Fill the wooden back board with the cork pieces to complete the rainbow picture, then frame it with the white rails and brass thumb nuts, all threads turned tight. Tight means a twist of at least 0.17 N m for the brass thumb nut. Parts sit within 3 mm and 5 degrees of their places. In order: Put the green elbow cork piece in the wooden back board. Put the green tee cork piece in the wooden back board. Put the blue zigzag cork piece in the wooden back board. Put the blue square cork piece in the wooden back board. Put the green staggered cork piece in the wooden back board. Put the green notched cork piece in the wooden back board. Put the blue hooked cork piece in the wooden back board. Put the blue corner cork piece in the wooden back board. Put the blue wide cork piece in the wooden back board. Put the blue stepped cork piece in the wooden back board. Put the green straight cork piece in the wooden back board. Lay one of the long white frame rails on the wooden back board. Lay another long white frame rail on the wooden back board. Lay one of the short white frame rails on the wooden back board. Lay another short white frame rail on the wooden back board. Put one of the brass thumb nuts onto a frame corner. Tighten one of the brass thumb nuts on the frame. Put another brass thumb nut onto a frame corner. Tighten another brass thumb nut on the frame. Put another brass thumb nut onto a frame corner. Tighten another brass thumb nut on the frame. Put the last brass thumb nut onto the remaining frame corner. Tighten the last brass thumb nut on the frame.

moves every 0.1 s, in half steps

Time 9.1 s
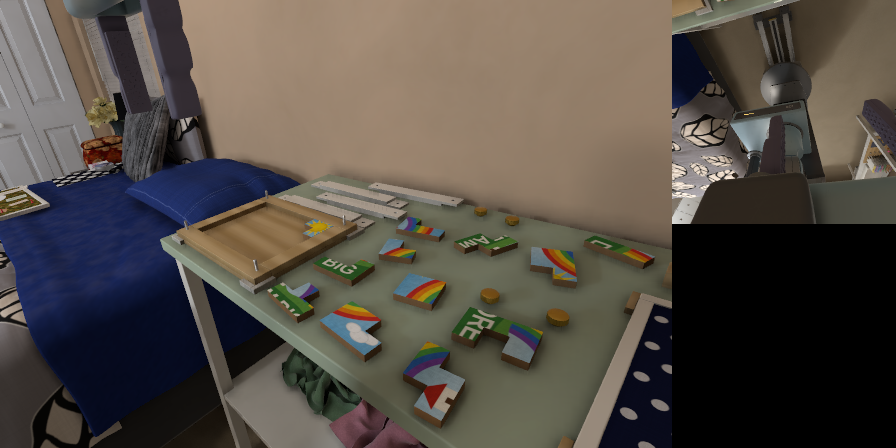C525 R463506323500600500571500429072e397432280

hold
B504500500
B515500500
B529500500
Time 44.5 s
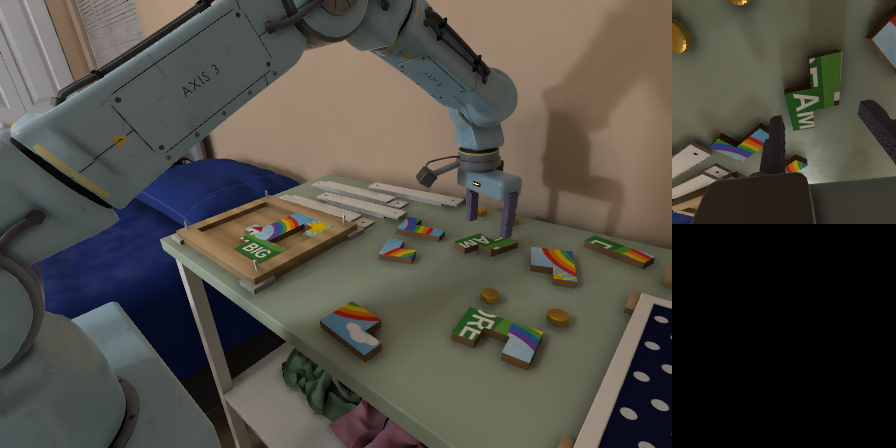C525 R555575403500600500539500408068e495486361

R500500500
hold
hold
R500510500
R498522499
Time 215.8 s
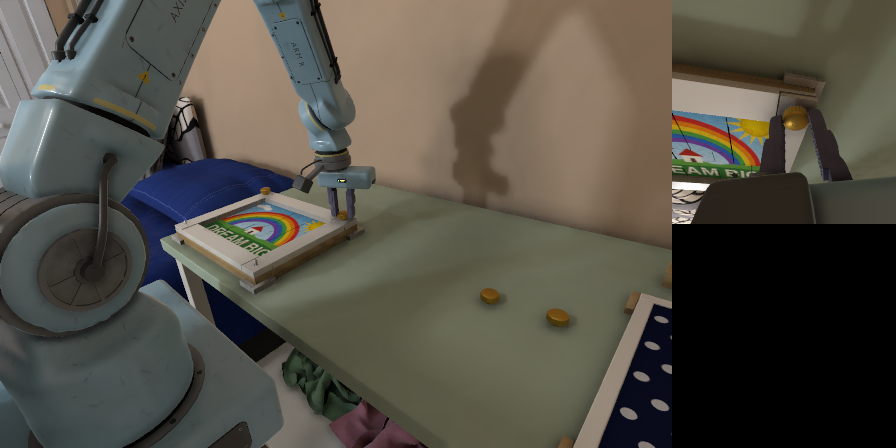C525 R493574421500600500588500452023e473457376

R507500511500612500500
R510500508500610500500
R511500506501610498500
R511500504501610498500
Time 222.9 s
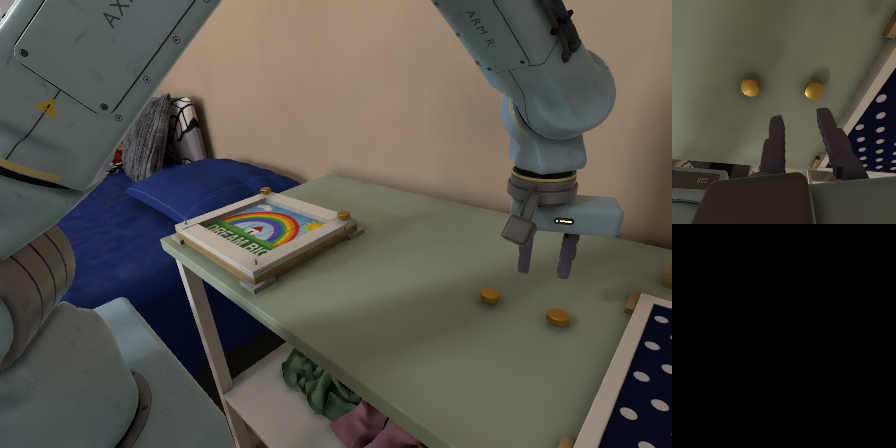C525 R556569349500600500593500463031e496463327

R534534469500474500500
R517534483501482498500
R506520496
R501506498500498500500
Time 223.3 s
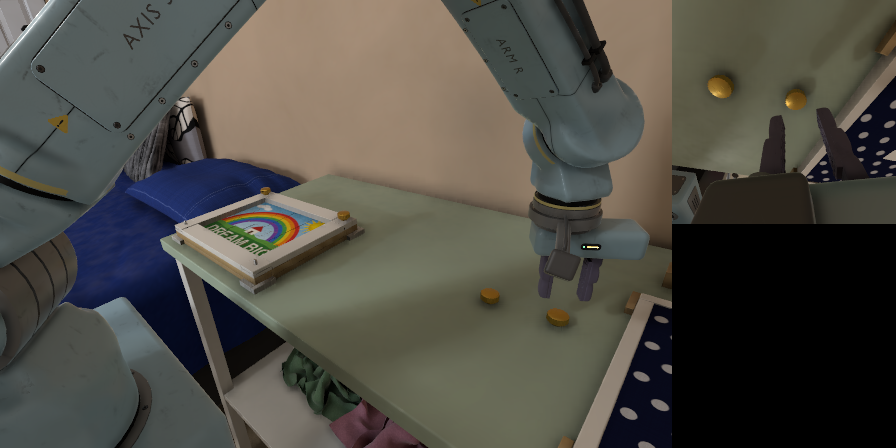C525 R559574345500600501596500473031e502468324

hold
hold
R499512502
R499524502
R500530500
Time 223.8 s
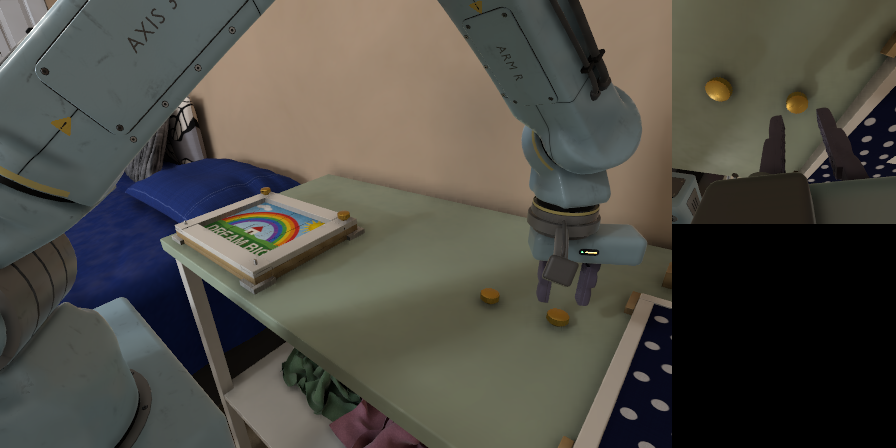C525 R559577346500600501596500473031e503469324

R500530500
R500524500
R500518500
R500510500
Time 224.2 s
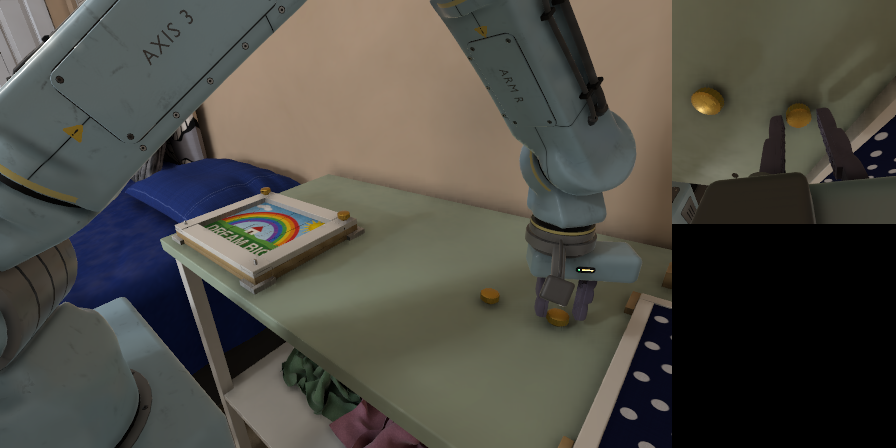C525 R559582346500600501596500473031e505472325

R500506500498500499487
R502502501
hold
hold
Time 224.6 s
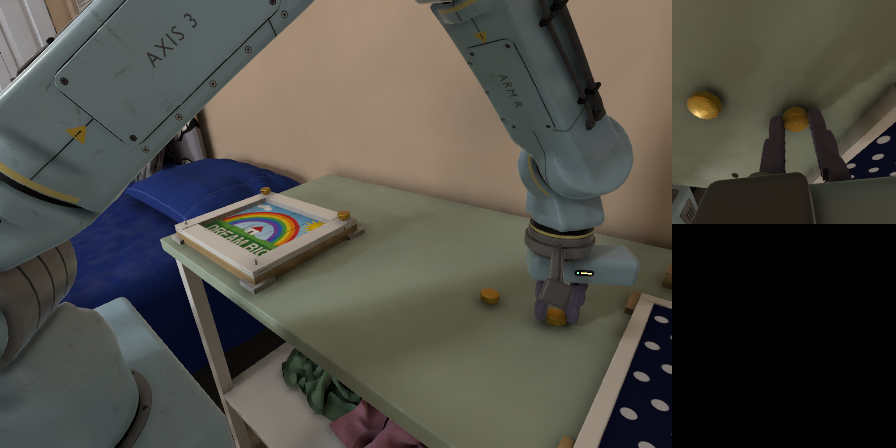C525 R559583346500600500596500473023e505473326

hold
R500500500500500500493
R500500500500500500504
hold
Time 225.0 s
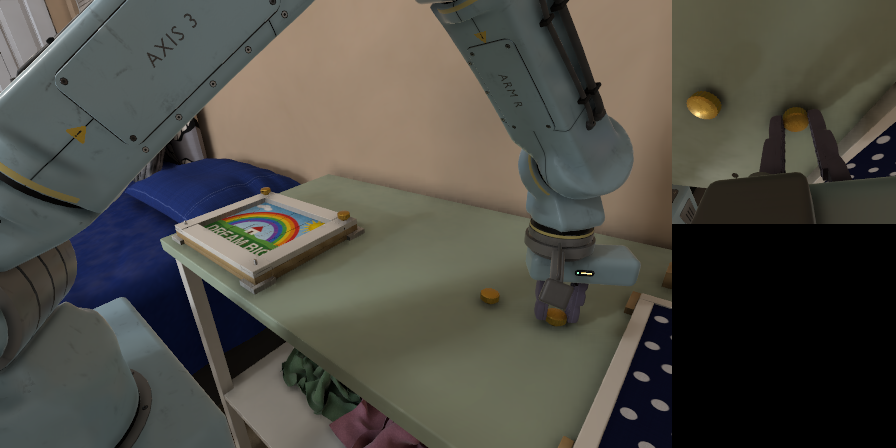C525 R559583346500600500596500473023e505473326

hold
R500482500
R497462501500496500500
R481444506500488500500
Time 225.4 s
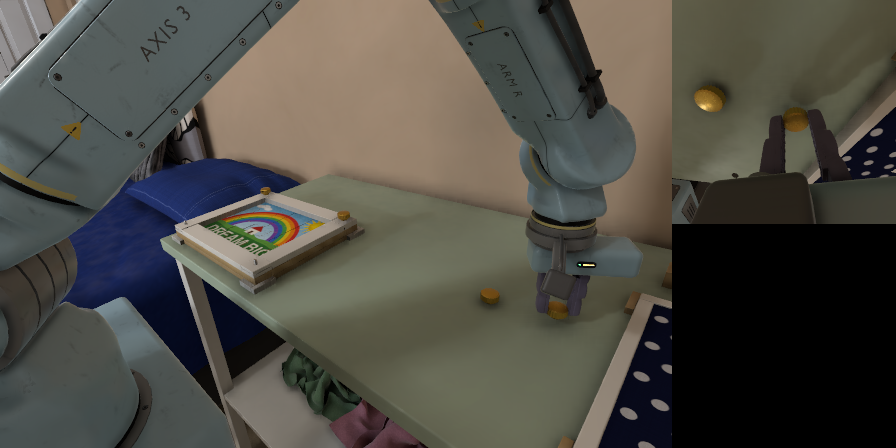C525 R559579346500600500597500475023e504470325

R459434513500480500500
R428442524500470500500
R402460533500460500500
R386480541499452502500
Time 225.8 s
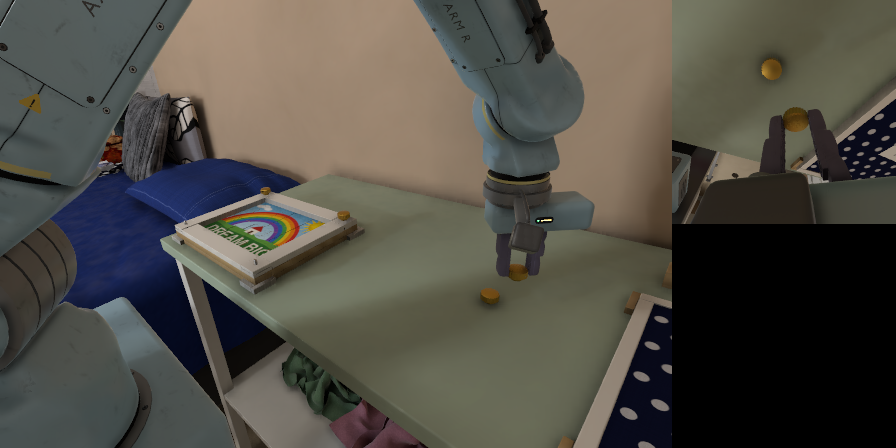C525 R545567351501600500600499497023e492458324

R382492541499448502500
R382498541500444500500
R380500541500442500500
R380500541499440502500
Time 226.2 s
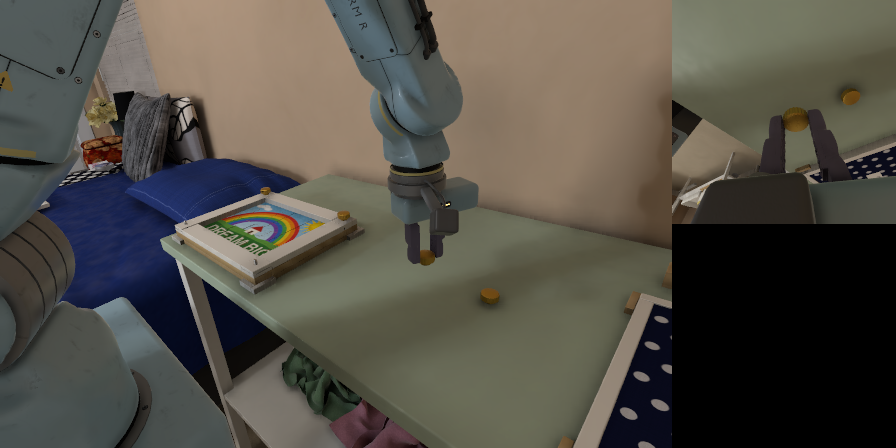C525 R522566359501600500594499533023e480449327

R382500541499438502500
R382500541500440500500
R382500541500442500500
R382500541501444503500
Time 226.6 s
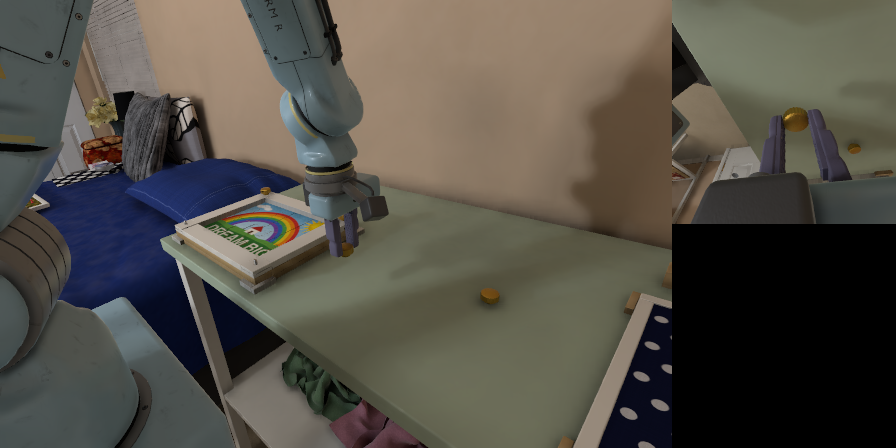C525 R492566369501600500565499576023e469444332

R386500541501448503500
R393502539500456500500
R401504535500464500500
R415508530500472500500
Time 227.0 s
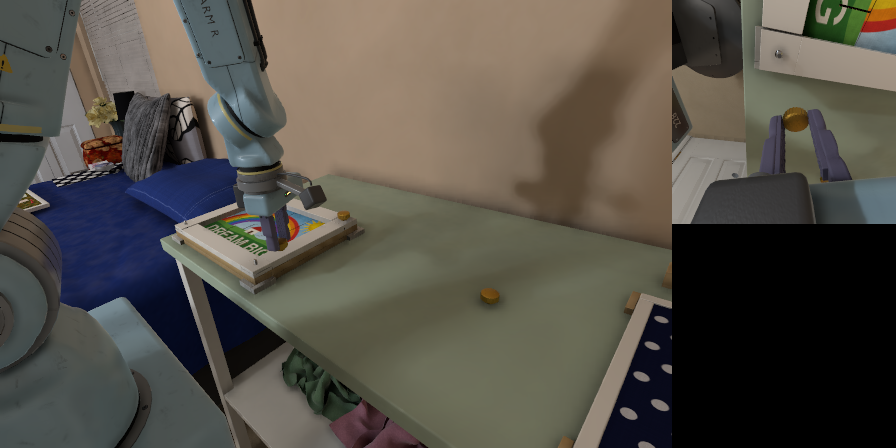C525 R468566377501600500535499594023e460442339

R437514523500480500500
R463522515499488502500
R485526505
R497516501
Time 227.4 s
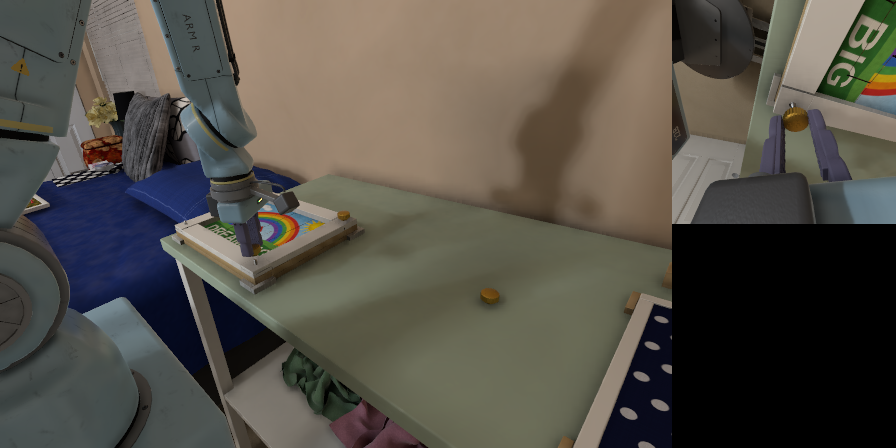C525 R458570380500600500526500597023e458444347

hold
hold
hold
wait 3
R502502501
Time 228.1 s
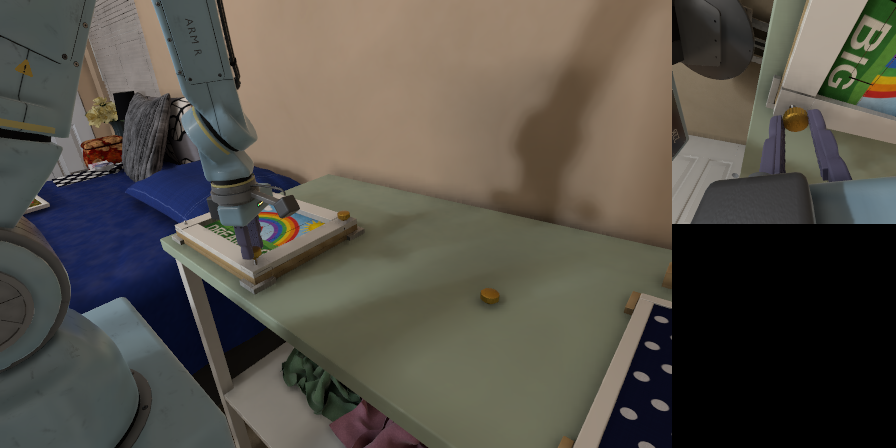C525 R458571380500600500526500597023e458445347

hold
hold
hold
hold
R499502497
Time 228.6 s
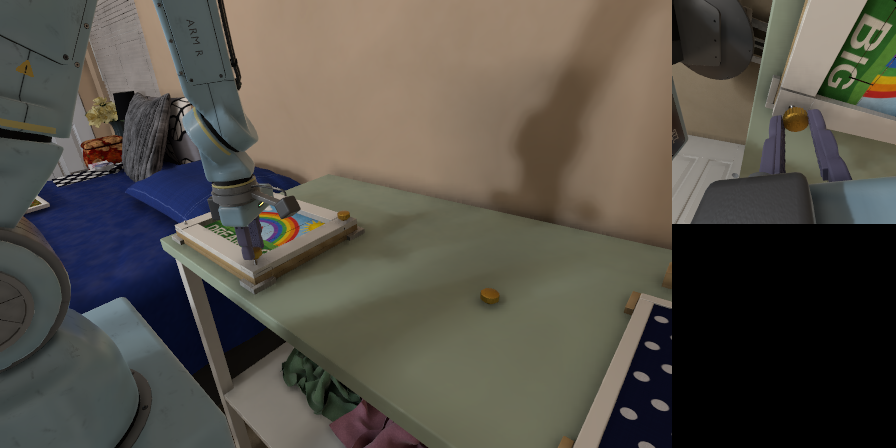C525 R458571381500600500526500597023e458445348

R499504497503500499500
R498506499
R500508500
R500510500
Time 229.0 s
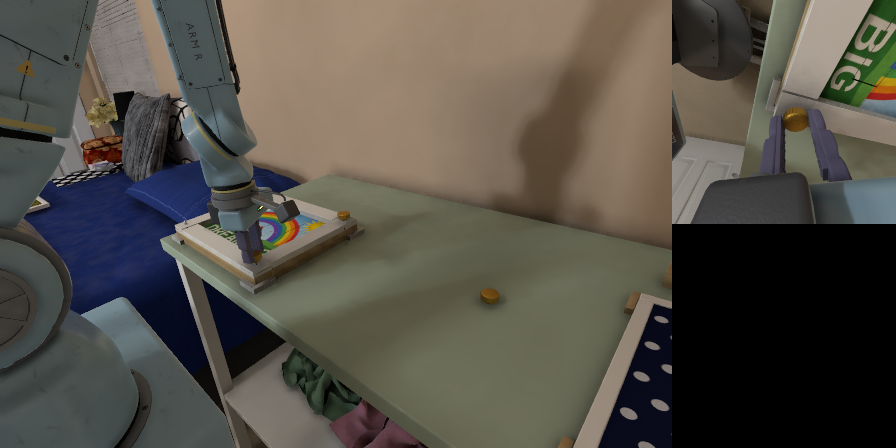C525 R458573380501600501526499597023e457445349

R500508500
hold
R500500500
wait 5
R497500501499526502506
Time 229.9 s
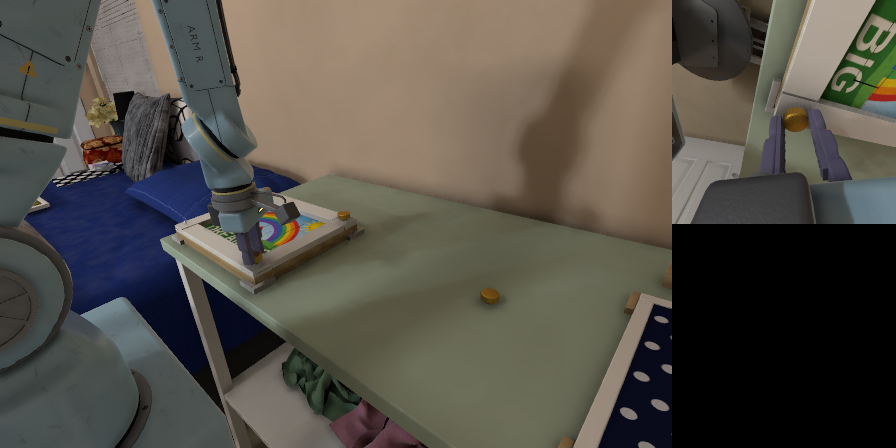C525 R458573380501600501526499597023e457446350

R497500503499556502500
R494500504499584502500
R493500508500606500500
R495500509500612500500
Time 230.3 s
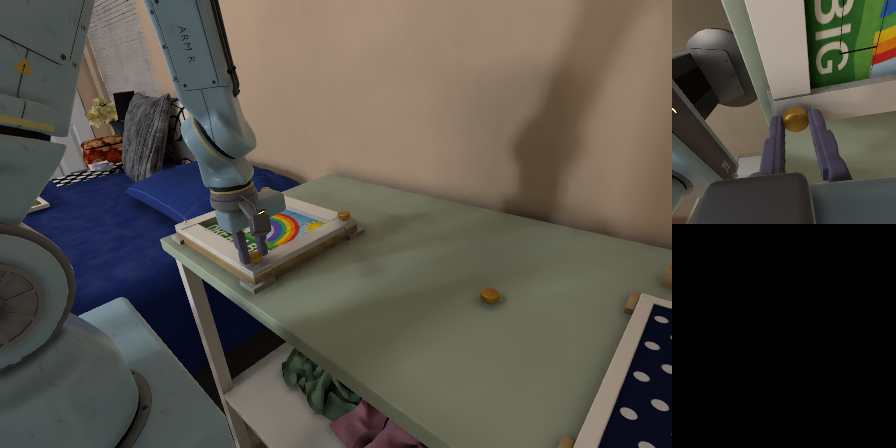C525 R457573381500600501576500565023e453445352

R497500509500612500500
R499500510500614500500
R500500511500614500500
R503500510500616500500
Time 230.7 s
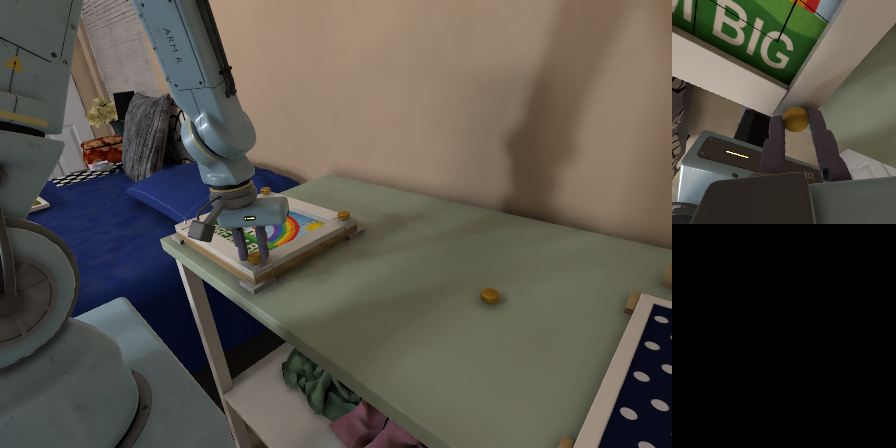C525 R456573383500600501599500484023e447445356

R505500510500614500500
R508500507499614502500
R509500505499612502500
R509500503500614500500
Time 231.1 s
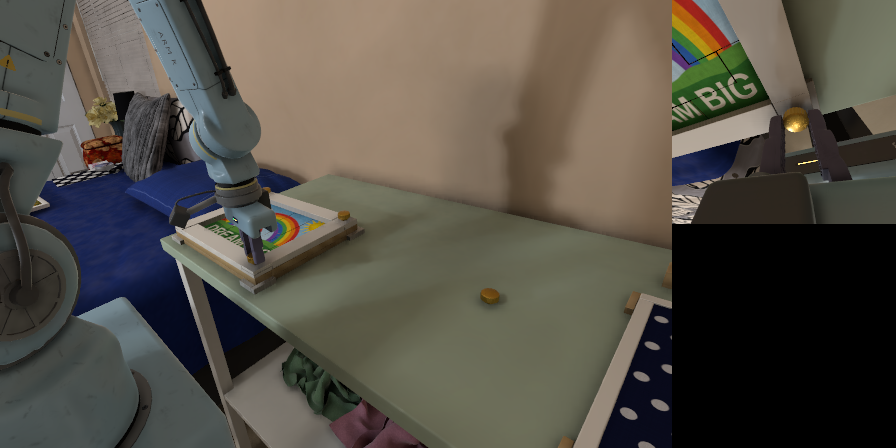C525 R458574385500600500551501414023e442446359

R510500501500614500500
R511500500499614502500
R510500497499612502500
R508500494500612500500
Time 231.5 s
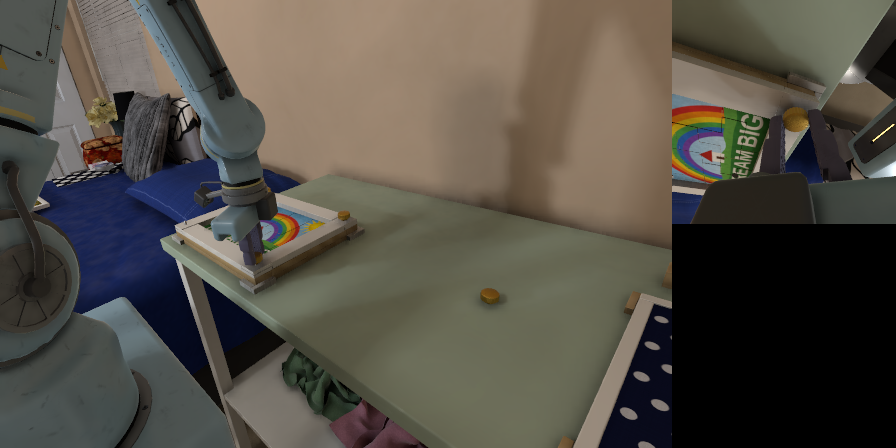C525 R460574385500600501467500406023e437447363

R507500492498614499500
R507500492500614500500
R505500491500614500500
R501500490499614502500
